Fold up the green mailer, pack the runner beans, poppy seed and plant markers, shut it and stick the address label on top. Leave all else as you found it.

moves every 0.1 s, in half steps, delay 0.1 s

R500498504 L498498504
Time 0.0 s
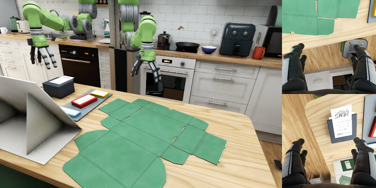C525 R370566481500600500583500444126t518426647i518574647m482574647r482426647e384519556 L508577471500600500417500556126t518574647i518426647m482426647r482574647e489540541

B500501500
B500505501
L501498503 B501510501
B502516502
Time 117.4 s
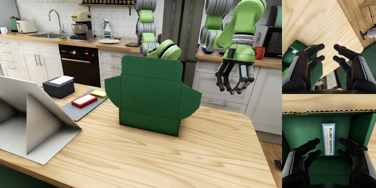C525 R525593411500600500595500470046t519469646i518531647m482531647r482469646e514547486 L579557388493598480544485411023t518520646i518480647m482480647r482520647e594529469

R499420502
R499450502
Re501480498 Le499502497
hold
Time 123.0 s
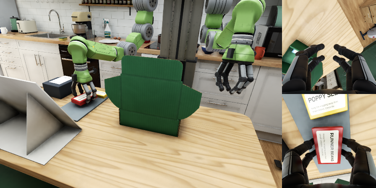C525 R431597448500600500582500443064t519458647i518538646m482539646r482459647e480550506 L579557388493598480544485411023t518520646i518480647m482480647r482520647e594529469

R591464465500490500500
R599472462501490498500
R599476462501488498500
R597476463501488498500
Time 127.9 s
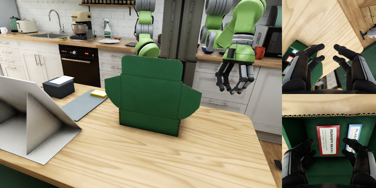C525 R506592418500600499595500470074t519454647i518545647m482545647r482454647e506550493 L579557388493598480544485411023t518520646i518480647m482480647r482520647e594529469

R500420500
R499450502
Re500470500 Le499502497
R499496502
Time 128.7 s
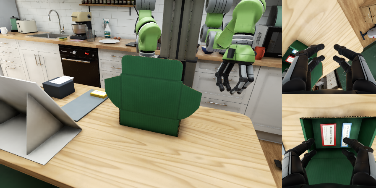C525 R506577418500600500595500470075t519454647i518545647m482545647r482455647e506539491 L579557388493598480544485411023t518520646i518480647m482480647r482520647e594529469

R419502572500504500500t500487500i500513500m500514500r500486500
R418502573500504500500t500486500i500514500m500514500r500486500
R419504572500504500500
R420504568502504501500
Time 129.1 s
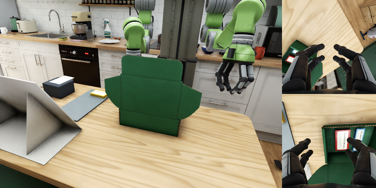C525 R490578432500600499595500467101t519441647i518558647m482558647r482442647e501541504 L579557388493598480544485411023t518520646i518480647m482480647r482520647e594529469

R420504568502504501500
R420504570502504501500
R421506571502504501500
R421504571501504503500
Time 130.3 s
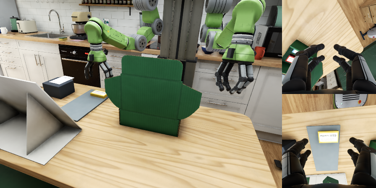C525 R445581471501600500592499460110t519437647i518562647m482562647r482438647e495542524 L579557388493598480544485411023t518520646i518480647m482480647r482520647e594529469

hold
R501498503
R499518502
R499552502e505522504
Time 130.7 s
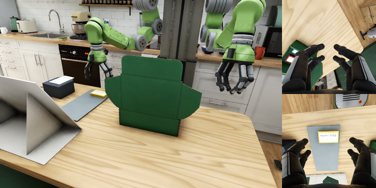C525 R445581471500600500592500460110t519437647i518562647m482562647r482438647e495542524 L579557388493598480544485411023t518520646i518480647m482480647r482520647e594529469

R497574501
R499578502
R499568502
R499554502
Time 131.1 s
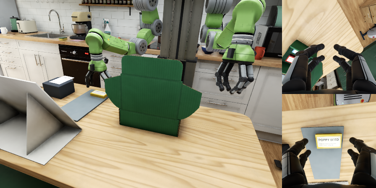C525 R445595471500600501592500460110t519437647i518562647m482562647r482438647e496549525 L579557388493598480544485411023t518520646i518480647m482480647r482520647e594530469

R499532502
R503514503
hold
hold
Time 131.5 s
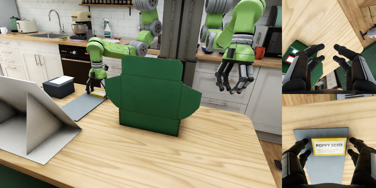C525 R445603471500600500592500460110t519437647i518562647m482562647r482438647e497552526 L579557388493598480544485411023t518520646i518480647m482480647r482520647e594529469

hold
hold
hold
R502498501
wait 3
Rt500507500i500495500m500495500r500505500
Rt500512500i500489500m500489500r500510500
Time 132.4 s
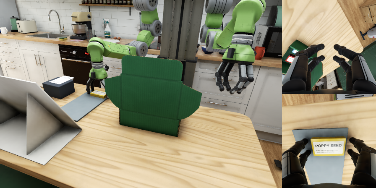C525 R445603471500600500592500460110t519437647i518562647m482562647r482438647e497552526 L579557388493598480544485411023t518520646i518480647m482480647r482520647e594529469

Rt500512500i500488500m500488500r500511500
Ri500489500m500489500r500511500
Rt500504500i500495500m500495500r500504500
Rt500495500i500495500m500496500r500504500
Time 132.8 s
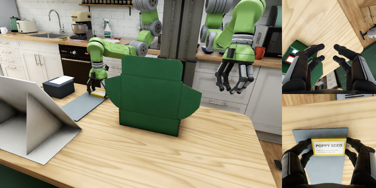C525 R445603471500600500592500460087t519448647i518552647m482552647r482448647e497552526 L579557388493598480544485411023t518520646i518480647m482480647r482520647e594529469

Rt500503501i500485500m500485500r500515500
Rt500512501i500475499m500475499r500525499
R503474499t500515500i500473497m500473497r500529497
R509432495r500530498
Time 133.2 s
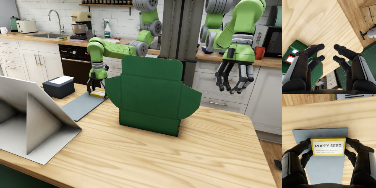C525 R445603471500600500592500460085t519447647i518549647m482549647r482448647e497552526 L579557388493598480544485411023t518520646i518480647m482480647r482520647e594529469

R528418480500498500500
R553432458500496500500i500475498m500475498
R570448443
R577454438500496500500e504468476 Le501502498
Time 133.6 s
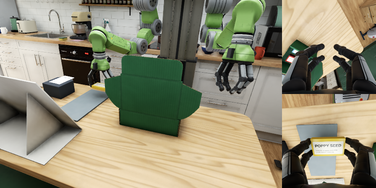C525 R451589466499600500592500461084t519448647i518548647m482548647r482448647e497547524 L579557388493598480544485411023t518520646i518480647m482480647r482520647e594529469

R578456436
R577460438499496497500
R579466438499496497500
R580472437499496497500
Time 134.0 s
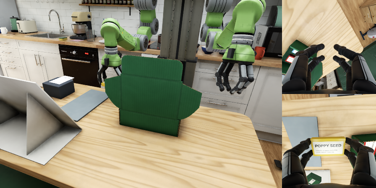C525 R468580451499600500593501464084t519448647i518548647m482548647r482448647e498541518 L579557388493598480544485411023t518520646i518480647m482480647r482520647e594530469

R581484435498496499500
R583498434498496499500
R583506434499496497500
R581510433499496497500
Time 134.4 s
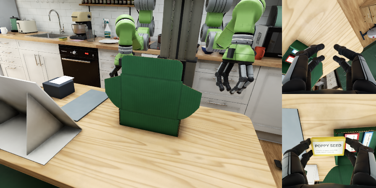C525 R485576436499600500594501466084t519448647i518548647m482548647r482448647e501539508 L579557388493598480544485411023t518520646i518480647m482480647r482520647e594530469

R581510435498496499500
R581510435498496499500
R563508451498496499500
R529502478
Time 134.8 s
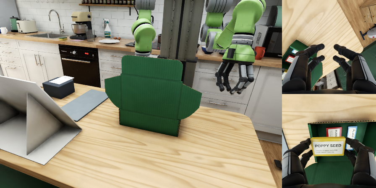C525 R503579421499600501595501469084t519448647i518548647m482548647r482448647e505539494 L579557388493598480544485411023t518520646i518480647m482480647r482520647e594530469

R505500498
hold
hold
R499498502498500499500
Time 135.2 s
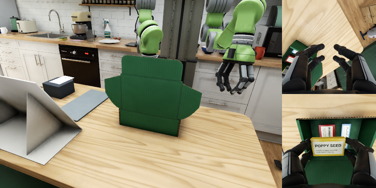C525 R507579418500600501595501470084t519448647i518548647m482548647r482448647e507539492 L579557388493598480544485411023t518520646i518480647m482480647r482520647e594530469

R499504502
R497534501
R497564503
R496574505
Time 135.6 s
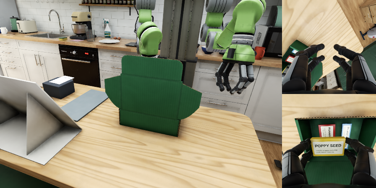C525 R507583418500600500595500470084t519448647i518548647m482548647r482448647e507542492 L579557388493598480544485411023t518520646i518480647m482480647r482520647e594530469

R496568505
R498550506
R498532504
R499516502
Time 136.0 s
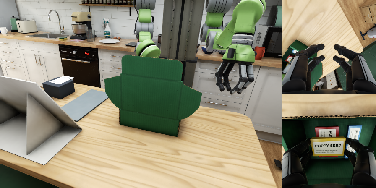C525 R507597418500600500595500470084t519448647i518548647m482548647r482448647e506548494 L579557388493598480544485411023t518520646i518480647m482480647r482520647e594530469

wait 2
Rt500510501i500481499m500481499r500523499
Rt500504500i500493500m500493500r500508500
Rt500499500i500501500m500501500r500499500
Rt500499500i500501500m500501500r500499500
Rt500498500i500502500m500502500r500499500
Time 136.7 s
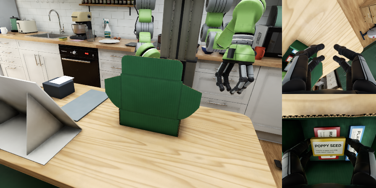C525 R507599418500600500595500470089t519445647i518550647m482550647r482446646e506549494 L579557388493598480544485411023t518520646i518480647m482480647r482520647e594530469

Rt500498500i500502500m500502500r500498500
Rt500497500i500503500m500503500r500497500
hold
Rt500499500i500504500m500504500r500499500
Rt500501500r500501500
R501492503
R499456502
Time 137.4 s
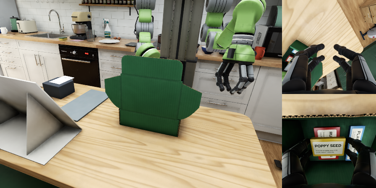C525 R507599418500600500595500470096t519443647i518555647m482555647r482444646e506549495 L579557388493598480544485411023t518520646i518480647m482480647r482520647e594530469

R499416502t500501499
R499398502
R500406504
R499440502
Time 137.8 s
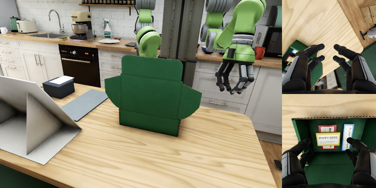C525 R507582418500600499595500470095t519444646i518555647m482555647r482444646e506544493 L579557388493598480544485411023t518520646i518480647m482480647r482520647e594530469

Re501476494 Le499502497
R499496502
hold
R497496503500498500500t500503500i500498500m500498500r500503500 L497498503500502500500
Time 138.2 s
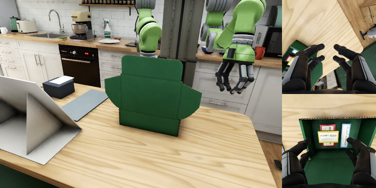C525 R507577418500600500595500470095t519444646i518555647m482555647r482444646e506538492 L579557388493598480544485411023t518520646i518480647m482480647r482520647e594530469

R485484504499486502500t500509500i500492500m500492500r500509500 L481490498503514497500
R473474506497472503500t500512500i500488500m500488500r500513500 L464482493507526494500
R467470505496466505500i500488500m500488500r500513500 L456480490507532494500
R465468505496466505500t500505500i500488500m500488500r500512500 L454480491509534495500
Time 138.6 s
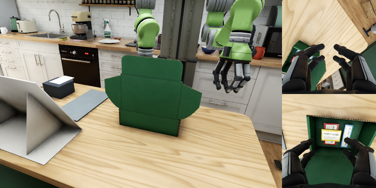C525 R503573419499600498599501484076t519455646i518546647m482546647r482454646e506536493 L574555387493599485531488406023t518520646i518480647m482480647r482520647e592526466

R465468505496466505500t500504500i500488500m500488500r500512500 L456480492509532495500
R467468505496466505500t500505500i500495500m500495500r500505500 L456480492507532494500
R469468506498466506500t500508500i500495500m500495500r500505500 L456482490507532494500
R469466506498466506500t500505500 L456480490507532494500
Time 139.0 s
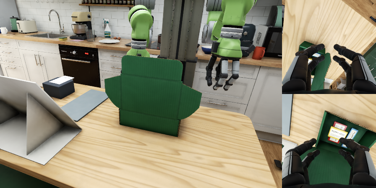C525 R495567419496600494599504510059t519461646i518535647m482535647r482465646e503532495 L564551385495600493506493400023t518520646i518480647m482480647r482520647e587518459

R467468505497466503500t500505500i500497500m500497500 L456480492509532495500
R467468505497466503500t500502500i500497499m500497499r500503499 L456480492509532495500
R467468505496466505500t500507499i500488498m500488498r500511498 L456480490507532494500
R467468505496466505500t500501500i500498500m500498500r500501500 L458482491506530496500
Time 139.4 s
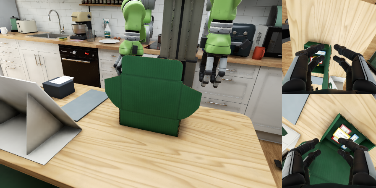C525 R488560420495599490593508536049t519466646i518531646m482531646r482469646e501528496 L554547382499600501481501402023t518520646i518480647m482480647r482520647e581508452

R467468505496466505500t500500501i500503501m500503501r500497501 L475488498503518499500
R468468504496466505500 L492494503500506500500
R470468504498466506500m500503500
R471468502498466504500i500501500
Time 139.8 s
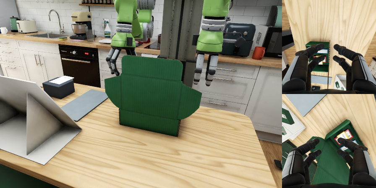C525 R481553420495599486580512559048t519468647i518531647m482531647r482469646e499524498 L549545381501600504470504405023t518520646i518480647m482480647r482520647e577503449

R470476494502466501500
R472482484506466501500
R474486474511468500500
R476488470512468498500
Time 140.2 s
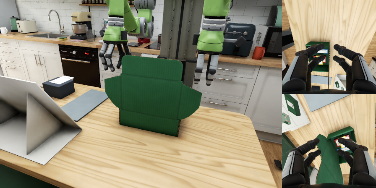C525 R474548418498599488562510578048t519468647i518532647m482532646r482468647e495517495 L550545381501600503470503405023t518520646i518480647m482480647r482520647e577503449

R476488470512468498500
R475488472513468501500
R477488473513468501500
R479488473511472500500e481466448
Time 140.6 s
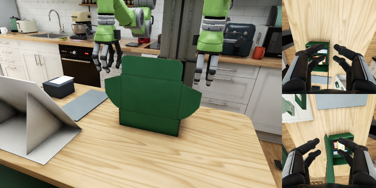C525 R469546411501600499540501591048t519468647i518532647m482532646r482468647e491507484 L549545381501600503470503405023t518520646i518480647m482480647r482520647e577503449

R487492484504482500500 L501498503
hold
hold
hold
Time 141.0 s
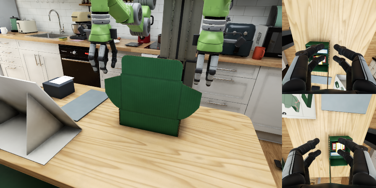C525 R466545407501600503530497595048t519468647i518532647m482532646r482468647e488502477 L549545381501600503470504405023t518520646i518480647m482480647r482520647e577503449

R500498504500500500500
hold
L503498503
L503498503
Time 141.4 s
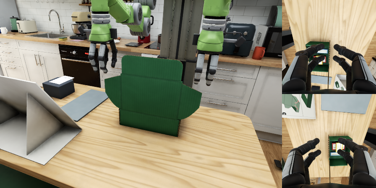C525 R466545408501600503530497595048t519468647i518532647m482532646r482468647e488502477 L550545381501600503470503405023t518520646i518480647m482480647r482520647e577503449

hold
hold
R518534499497500501500t500504500i500497500m500497500r500503500 L491534507497500501500
R530570496496500500500t500509500i500491500m500492500r500508500 L481570509496500500500
R528578497497500501500t500506500i500495500m500495500r500505500 L483578508
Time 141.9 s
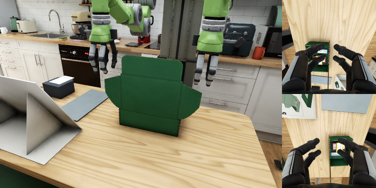C525 R467548407501600502530498595047t519469647i518531647m482531646r482469647e489504478 L549548382500600503470503405023t518520646i518480647m482480647r482520647e577505449

R516562498t500506498i500491498m500492498r500508498 L487562505
R508536501t500503500i500498500m500498500r500502500 L493536506499500502500
Rt500504500i500495500m500496500r500504500
Rm500497501r500503501
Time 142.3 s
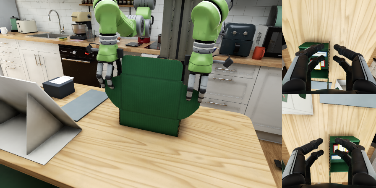C525 R471561406500600502530498595029t519477646i518523646m482523646r482477646e491515479 L546561382501600502470502405023t518520646i518480647m482480647r482520647e576516451

Rm500498500r500502500
Rt500508498i500489497m500489497r500511497
Rt500501500i500500501m500499500r500501500
Rt500504501i500497501m500497501r500503501 Lt500496500i500506500m500505500r500495500
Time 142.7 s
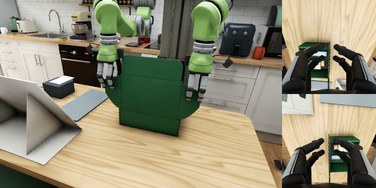C525 R472561406500600501530499595020t519482646i518518646m482519646r482481646e491515479 L546561383500600501470501405023t518520646i518480647m482480647r482520647e576516451

Rt500503501i500498501m500499502r500501502
Rt500504500i500495500m500497501r500504501 Lt500496500i500506500m500505500r500495500
Rt500505500i500495500m500495500r500505500 Lt500496500i500506500m500505500r500495500
Rt500505500i500495500m500494500r500506500 Lt500496500i500506500m500505500r500495500
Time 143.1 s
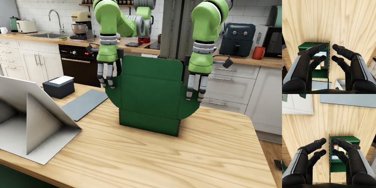C525 R471561406500600501530499595012t519486647i518514647m482516647r482484647e491515479 L546561383500600502470502405014t518516646i518486647m482485647r482515647e576516451

Rt500505500i500495500m500494500r500506500 L501500503t500496501i500506500m500505500r500495500
Rt500505500i500495500m500495500r500506500 Lt500496501i500506500m500505500r500495500
Rt500505500i500495500m500494500r500506500 Lt500495500i500505500m500505500r500495500
Rt500501499i500497499m500498499r500502499 Lt500494500i500502500m500506500r500497500
